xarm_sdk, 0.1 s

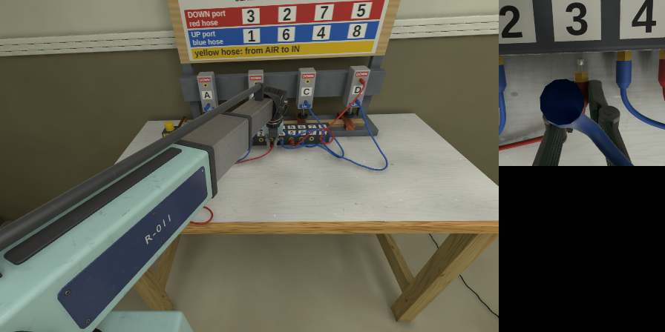R 826 -286 42, 33 0 -94, -1 -100 0, 13. Base. Camera 27 -236 563, 78 4 -62, 2 -100 -5
arm.set_servo_cartesian([825.7, -286.2, 42.5, -179.9, -19.1, -0.5])
arm.set_gripper_position(113)
base.move(0.0, 0.0, 0.0)

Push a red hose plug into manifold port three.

arm.set_servo_cartesian([837.8, -286.4, 42.5, -180.0, -19.1, -0.5])
arm.set_gripper_position(0)
base.move(0.3, 0.0, 0.0)
